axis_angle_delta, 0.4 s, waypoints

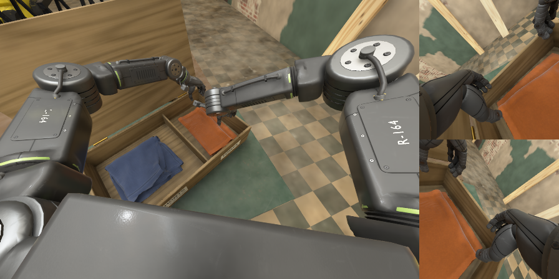R 527 8 168, 0 0 -100, 92 -38 0, 48, tips 13 9 104, 17 70 105, 3 70 106, -10 70 103, -23 72 92. L 650 145 168, 0 0 -100, -72 70 0, 49, tips 12 -9 104, 18 -70 105, 3 -70 105, -10 -71 102, -24 -72 92. Base. Head 8 58. Camera 124 10 637, 52 7 -85, 14 -99 0

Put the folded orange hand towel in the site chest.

right position: 0.5 0.1 -2.0; rotation: -0.83 -0.01 -0.56 0.1; gripper: 3.8; thumb: 0.0 0.5 0.0; index: 0.0 -0.5 0.0; middle: 0.0 -0.5 0.0; ring: 0.0 -0.5 0.0; little: 0.0 -0.4 0.0
left position: 0.1 -0.5 -2.0; rotation: 0.63 0.72 -0.29 0.1; gripper: 3.8; thumb: 0.0 -0.5 0.0; index: 0.0 0.5 0.0; middle: 0.0 0.5 0.0; ring: 0.0 0.5 0.0; little: 0.0 0.4 0.0
base: 0.0 0.0 0.0
